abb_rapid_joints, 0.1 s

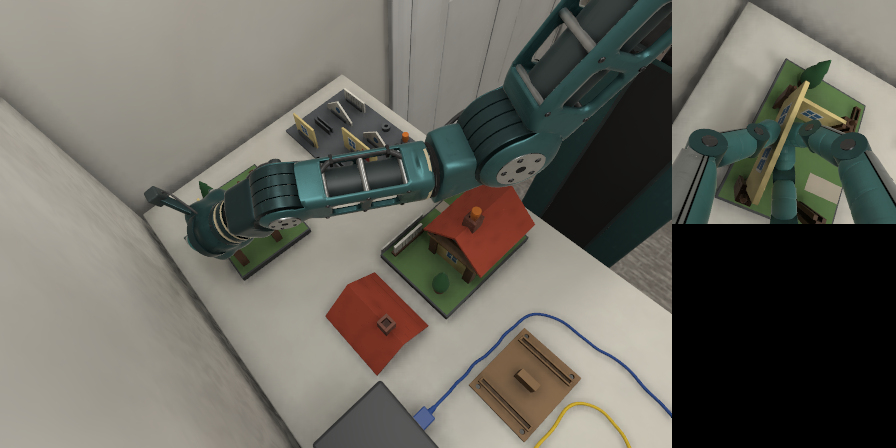R joints 22 18 78 -13 -40 143, 544 -299 917, 9 -66 -74, -99 -9 -4, 1, tips 0 -12 152, 6 3 151, -6 4 151. Torso joints 771. Base. Camera 493 116 1464, -17 -46 -87, -83 55 -13
MoveAbsJ [22.3,18.0,78.3,-13.1,-40.2,142.9], vmax, fine, tool0;
g_MoveTo 0.7;
Set_thumb [0.0,-11.9,152.2];
Set_index [6.0,3.5,151.4];
Set_middle [-6.2,3.6,151.1];
Set_torso [770.8];
Set_base [0.0,0.0,0.0];

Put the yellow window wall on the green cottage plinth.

MoveAbsJ [22.1,18.2,73.8,-14.7,-36.0,144.8], vmax, fine, tool0;
g_MoveTo 0.3;
Set_thumb [0.0,6.0,142.2];
Set_index [-5.0,-12.5,141.5];
Set_middle [3.8,-9.4,142.1];
Set_base [0.1,0.0,0.0];
